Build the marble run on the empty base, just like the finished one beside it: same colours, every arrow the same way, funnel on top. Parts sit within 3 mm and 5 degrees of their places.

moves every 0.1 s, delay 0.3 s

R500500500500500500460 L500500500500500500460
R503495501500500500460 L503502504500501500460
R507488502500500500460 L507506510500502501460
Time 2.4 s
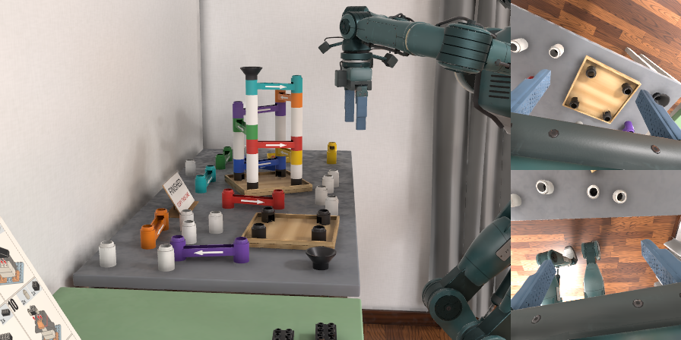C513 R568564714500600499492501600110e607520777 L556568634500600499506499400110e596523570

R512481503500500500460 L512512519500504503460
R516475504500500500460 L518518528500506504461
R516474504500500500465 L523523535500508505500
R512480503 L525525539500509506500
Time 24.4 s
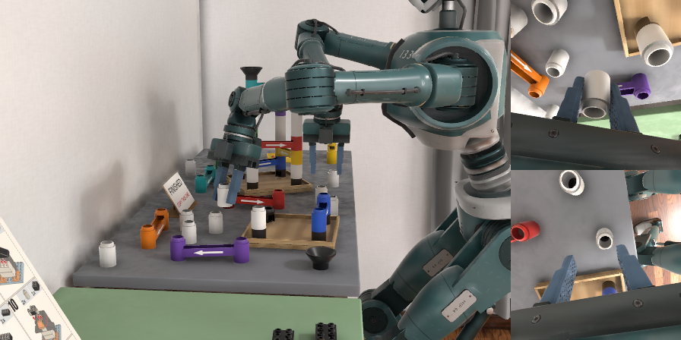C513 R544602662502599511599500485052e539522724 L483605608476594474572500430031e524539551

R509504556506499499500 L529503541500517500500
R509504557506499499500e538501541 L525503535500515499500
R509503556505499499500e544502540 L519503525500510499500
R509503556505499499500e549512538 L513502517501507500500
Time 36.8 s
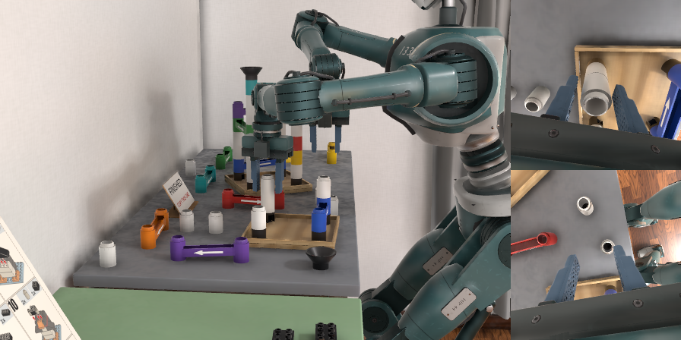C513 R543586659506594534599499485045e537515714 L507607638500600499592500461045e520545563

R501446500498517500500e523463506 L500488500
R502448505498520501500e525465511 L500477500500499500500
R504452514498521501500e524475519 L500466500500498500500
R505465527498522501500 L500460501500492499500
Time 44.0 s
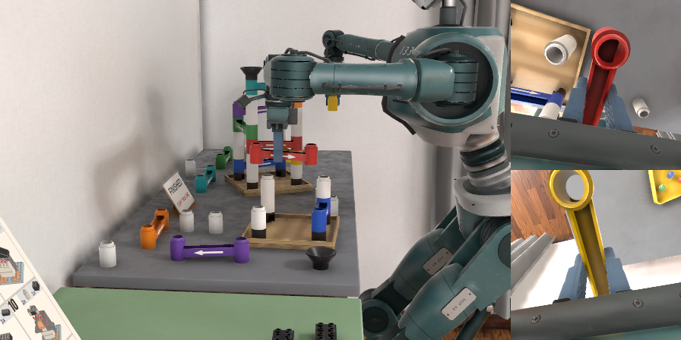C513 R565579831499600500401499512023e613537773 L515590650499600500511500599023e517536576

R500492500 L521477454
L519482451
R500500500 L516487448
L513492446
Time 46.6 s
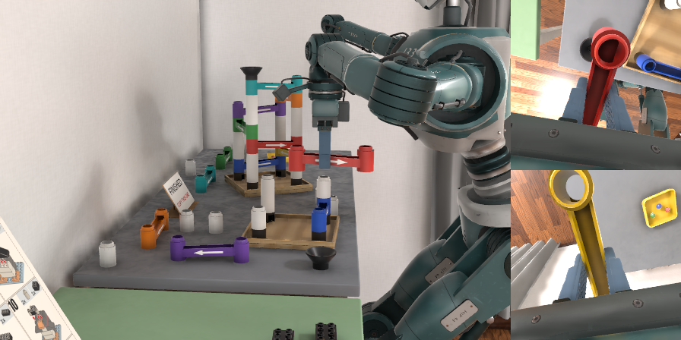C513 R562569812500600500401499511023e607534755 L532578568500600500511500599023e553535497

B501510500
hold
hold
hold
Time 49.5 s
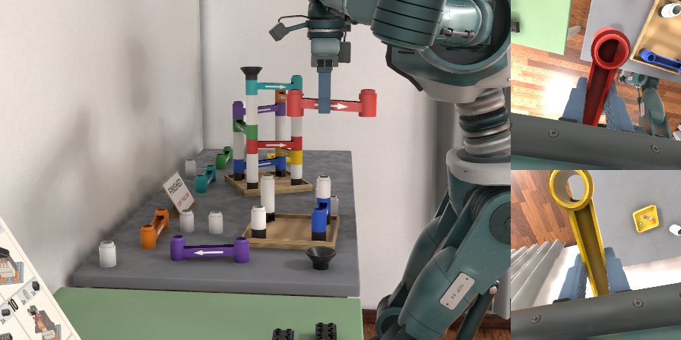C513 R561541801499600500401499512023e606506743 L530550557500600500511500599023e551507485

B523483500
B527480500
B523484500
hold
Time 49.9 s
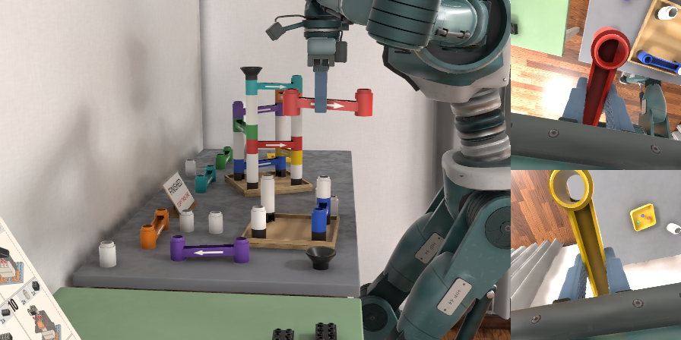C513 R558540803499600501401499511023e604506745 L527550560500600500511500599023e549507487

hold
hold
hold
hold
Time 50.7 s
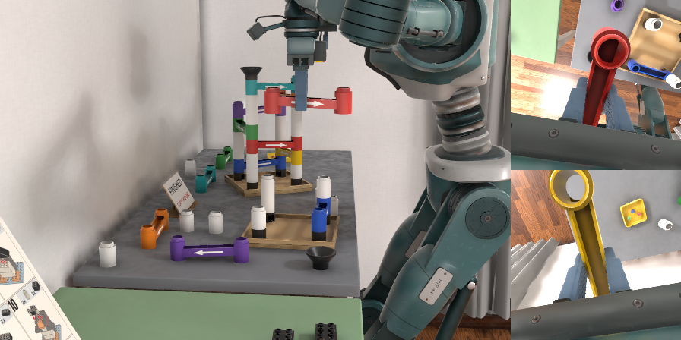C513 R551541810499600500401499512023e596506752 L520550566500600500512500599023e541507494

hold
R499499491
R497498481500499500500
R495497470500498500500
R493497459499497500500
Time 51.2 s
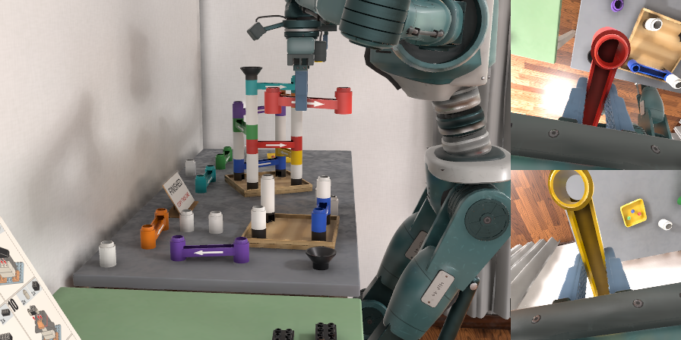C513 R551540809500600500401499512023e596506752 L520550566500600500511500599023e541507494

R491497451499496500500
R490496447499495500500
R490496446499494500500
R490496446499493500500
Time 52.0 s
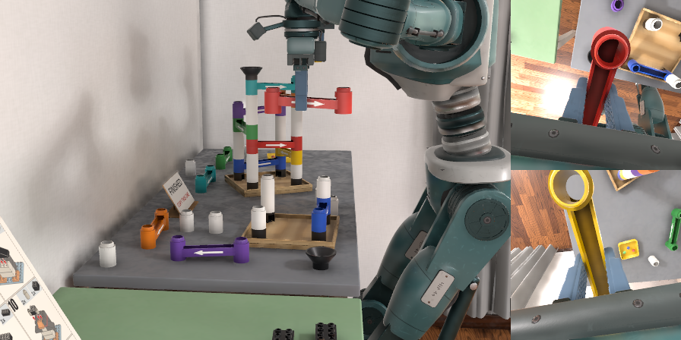C513 R544538772500600501400500499023e610514751 L520550566500600500511500599023e541507494

R489496445499490500500
R490496446499490500500
R490495446499489500500
R490495446499489500500
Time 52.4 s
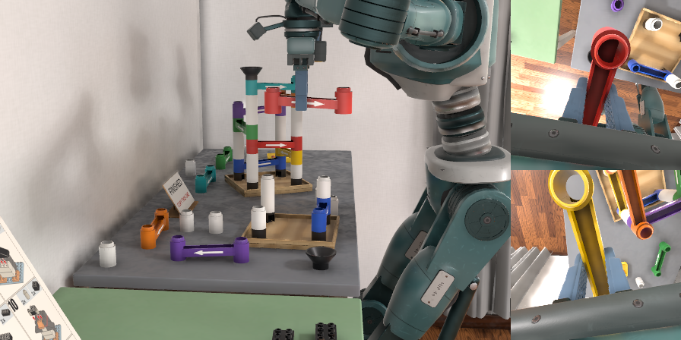C513 R540536748500600501401500485023e610513751 L520550566500600500512500599023e541507494

R490496446499490500500
R490496446499490500500
R490496446499490500500e467479498
R489496446499490500500e463473495
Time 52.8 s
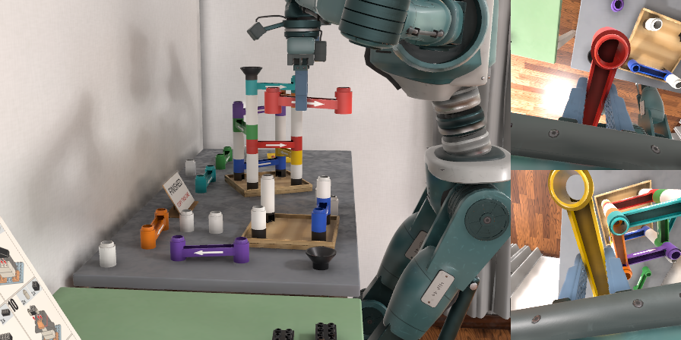C513 R536535725500600501405500470023e602509752 L520550566500600500512500599023e541507494

R489495446499490500500
R490496445499490500500
R490496444499489500500
R490495448499490500500
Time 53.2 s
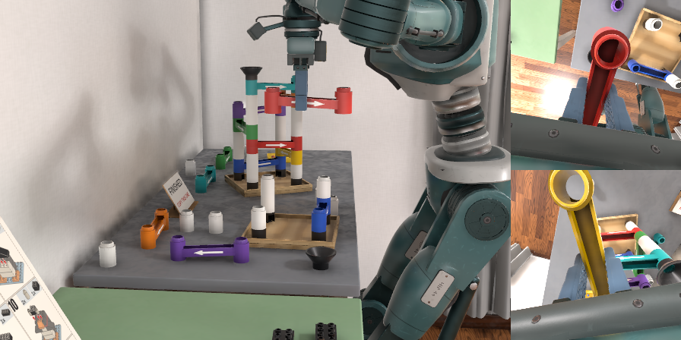C513 R532533702500600501410500456023e588500752 L520550566500600500511500599023e541507494

R494497467499494500500
hold
R499500498
hold
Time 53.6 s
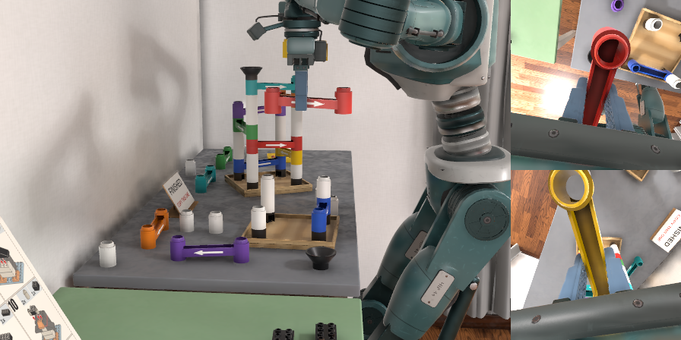C513 R529532680500600501418500443023e568490745 L520550566500600500511500599023e541507495

R498499496500499499500
R495497478500496499500
R491496457500492500500e464479473
R490496447500490500500
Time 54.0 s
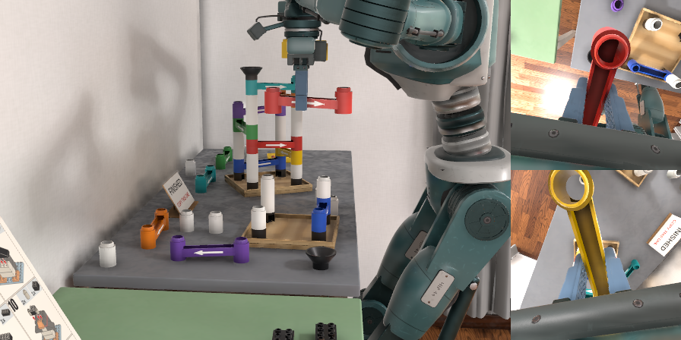C513 R528532679500600500418500443023e566489744 L520550566500600500511500599023e541507494

R490496445499490500500
R490496446499490500500
R490495446499490501500
R490495446499490501500
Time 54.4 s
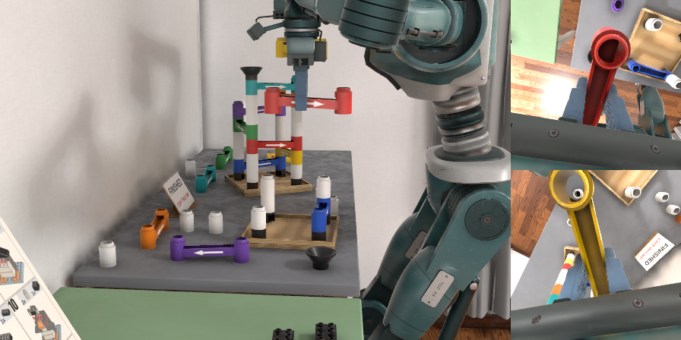C513 R525530661501600500425501434023e553482734 L520550566500600500511500599023e541507495

R490496446499490500500
R490497446500490500500
R490498447500490500500e482493449
R491503448499490501500
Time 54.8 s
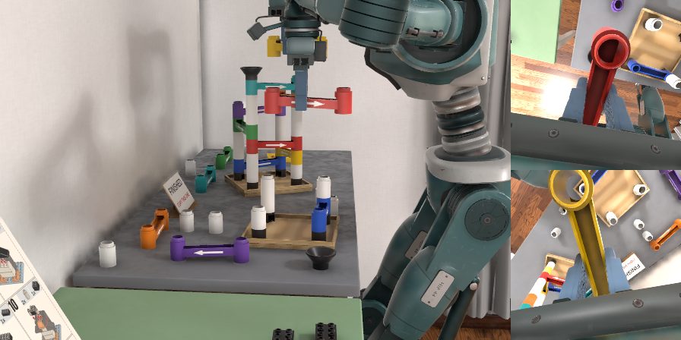C513 R521528638501600500436500423023e537476715 L520550566500600500512500599023e541507495

R491510450499490501500
R492524457499490500500
R493538466499490500500
R495548479499490501500
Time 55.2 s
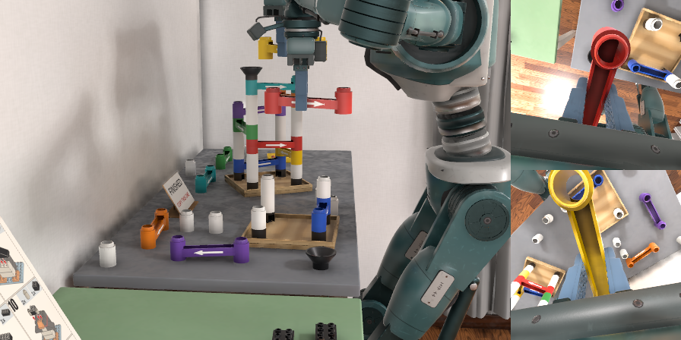C513 R517529615501600500448500414023e528474692 L520550566500600500511500599023e541507495

R497552491500490501500
R499553498500490500500
R500554500500490500500
R500555500499492500500
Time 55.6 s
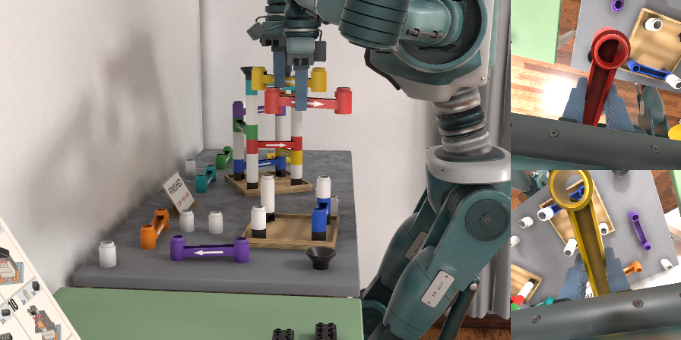C513 R515546602501600499462500408023e523482678 L520550566500600500512500599023e541507495

R500554500499493500500
R500554501500494500500
R500552500500495501500
R500547500500496501500
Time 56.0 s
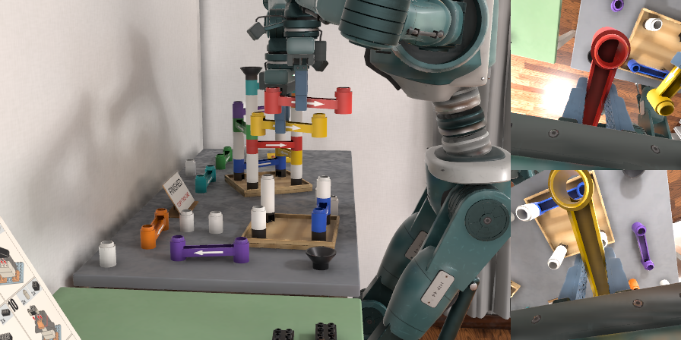C513 R515569601502600499474499403023e519494675 L520550566500600500511500599023e541507494

R500539500500496500500
R500529500
R500519500
R500509501
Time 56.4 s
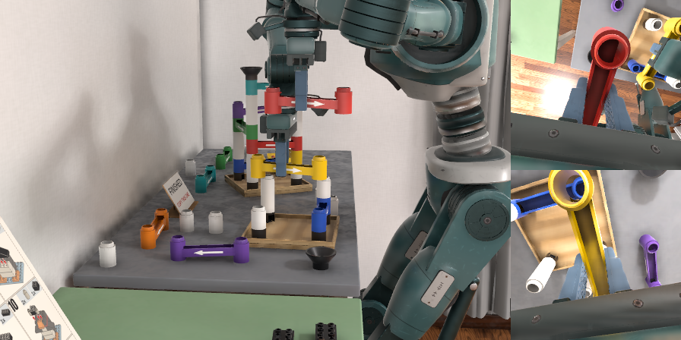C513 R515591601501600499481499402023e517506672 L520550566500600500511500599023e541507494

hold
R500500500
hold
R500501500
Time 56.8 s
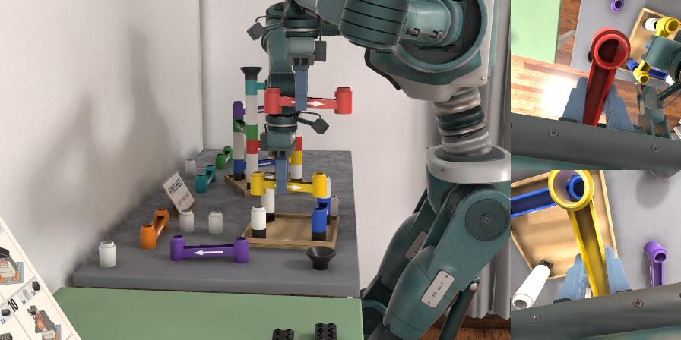C513 R515598601501600499483499402023e517512671 L520550566500600500512500599023e541507494

R500507500
R501514500
R501515500
R500512501
R500509500
R500507500
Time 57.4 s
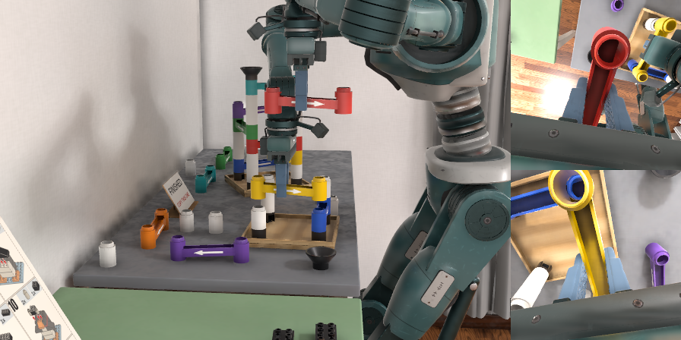C513 R515601601502600499482499402023e517514670 L520550566500600500511500599023e541507494

R500505500
R500504500
R500504500
R500503500
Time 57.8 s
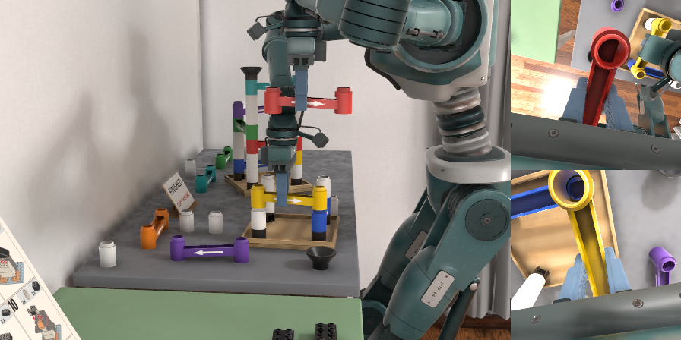C513 R515605601502600499482499402023e518517669 L520550566500600500512500599023e541507494

R500502500
hold
hold
R500501500500500500514
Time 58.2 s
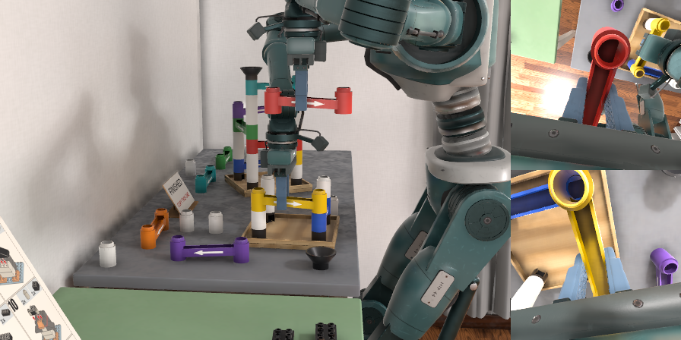C513 R515607601502600499482499402023e518518669 L520550566500600500511500599023e541507494

hold
hold
hold
R500495500
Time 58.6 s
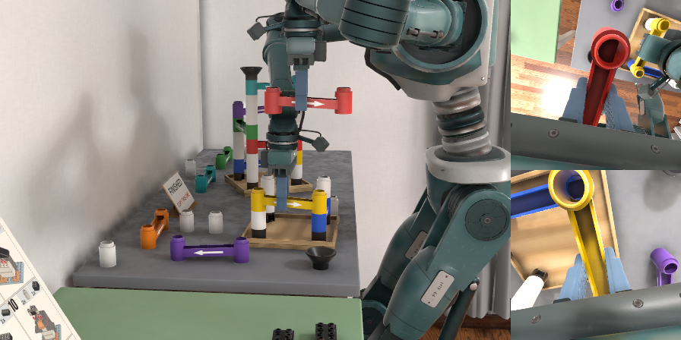C513 R515607601501600499482499402025e518517669 L520550566500600500512500599023e541507494

R500487500
R503479502 L499502504500502500500
R507475506 L497506510500507500500
R516474513500500500515e499477515 L494512520500514500500
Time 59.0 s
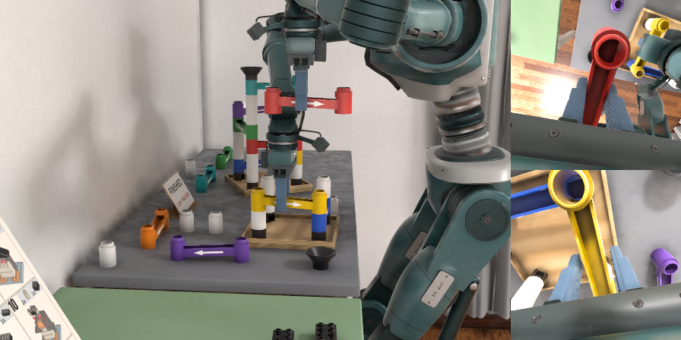C513 R515607601501600499482499402037e518517669 L520550566500600500511500599023e541507494

R528475523e500475522 L491517531500523500500
R537478529e501477526 L489521538500530500500
R541482532e503480525 L488524543500533500500
R543484534 L487525545501534501500
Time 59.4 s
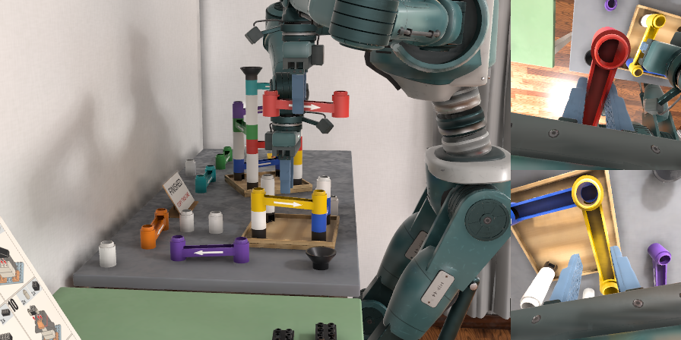C513 R518597604501600499482499402037e517510673 L519552571501600500522500598023e536508498

R544486534 L487526545501534501500
R540486531 L486524545501533501500
R536488528 L487525545500534500500
R529491523 L487526545500535500500e480511543
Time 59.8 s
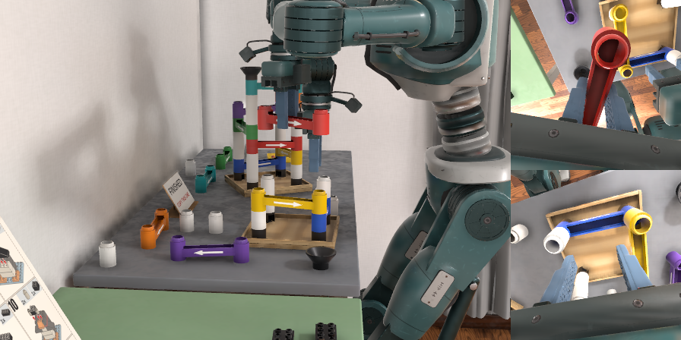C513 R536588618500600499483499402052e518501684 L514563589501600499564500576023e519513514

R520494516 L486527544501534501500e484509544
R512496509 L487527540501533501500
L490526533501531500500
L492523524501526500500
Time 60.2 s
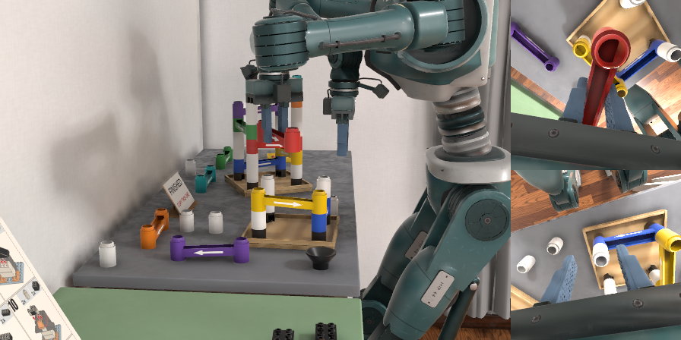C513 R551583630500600499483499402052e520496692 L509574608501600499594500535023e509518533

R500501500 L495520515501519500500
L497513507500510501500
L499506502500504501500
hold
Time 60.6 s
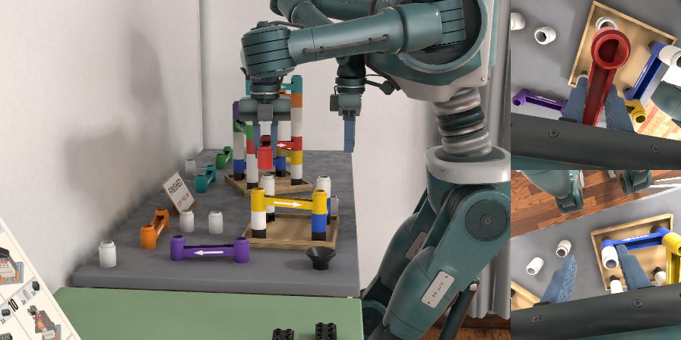C513 R554582632500600499483499402052e521496693 L505585623500600499600499491023e505523548

hold
hold
L500507500
L500513500
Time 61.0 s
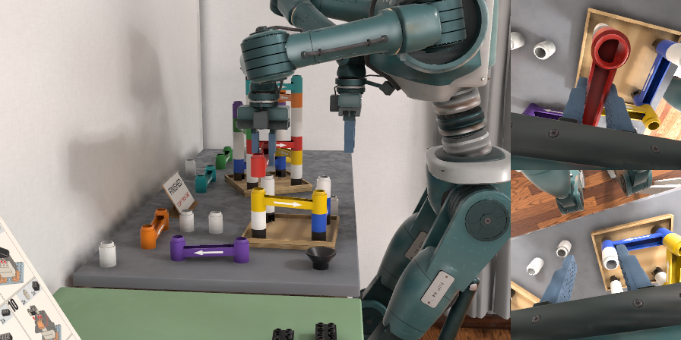C513 R554582632501600499483500402052e521496693 L504589625499600499598500481023e505524550

L500515500
L499512500
L500509500
L500506500
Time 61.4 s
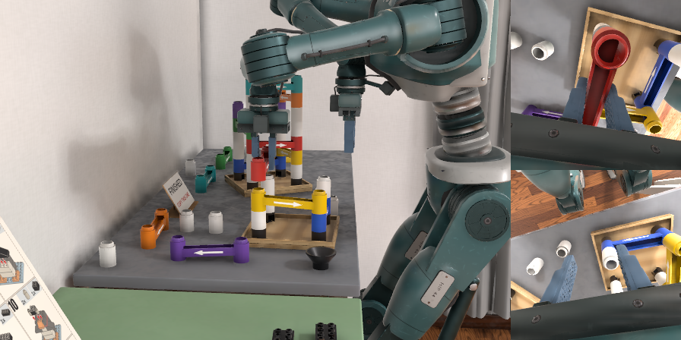C513 R554582632501600499483500402052e521496693 L505592625500600499598500481023e505526550

L500505500
L500504500
L500504500
L500503500
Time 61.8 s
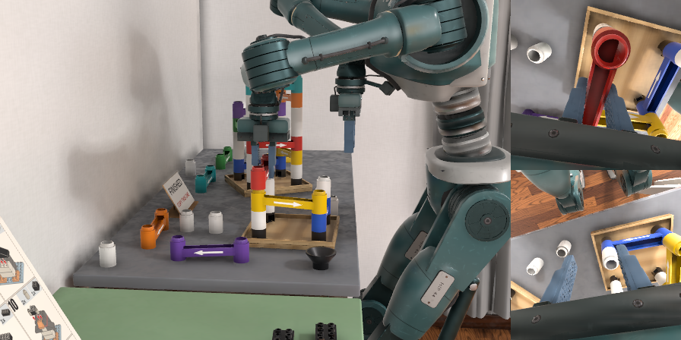C513 R554582632501600499483500402052e521496693 L504596625500600499598500481023e506528550

L500502500
hold
hold
L500501500500499500514
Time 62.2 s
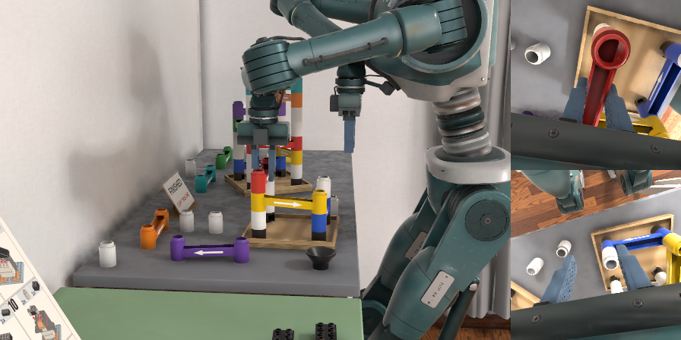C513 R554582632501600499483500402052e521496693 L504598625500600500598500481023e506529550

hold
L500501500500500500500
L500500500
L500495500
L500487500
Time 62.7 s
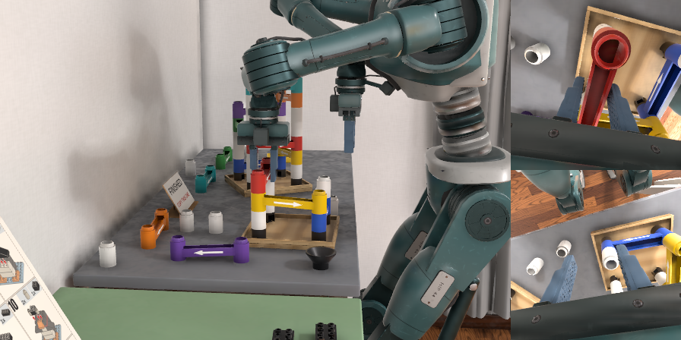C513 R554582632501600499483500402052e521496693 L504598625500600500598500482035e506529550

L498478500
L496470500500499500500
L489473501500496500515
L477484502500494500500
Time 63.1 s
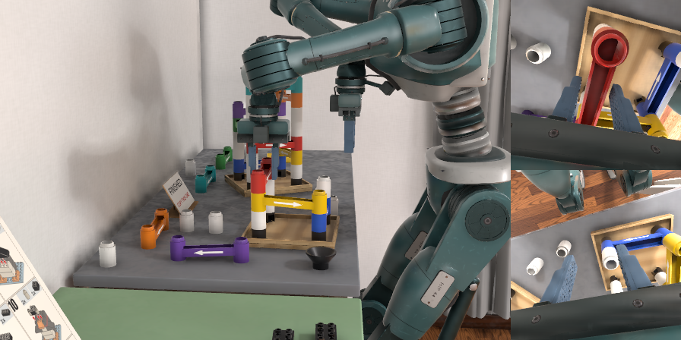C513 R554582632501600499483500402052e521496693 L504595625500600500598500482037e506528550

L467501503500492499500
L460518504500492499500
L459530504500491500500
L462538504500491501500
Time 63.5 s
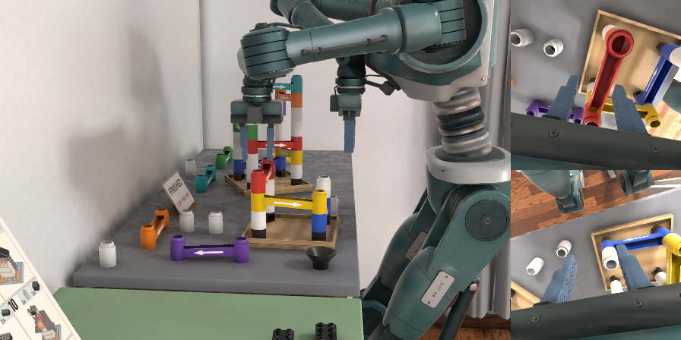C513 R554582632501600499483500402052e521496693 L499585625500600500599500487048e505523550

L471541503500491501500
L481541502500492501500
L489534501500493501500
L495526500500494501500
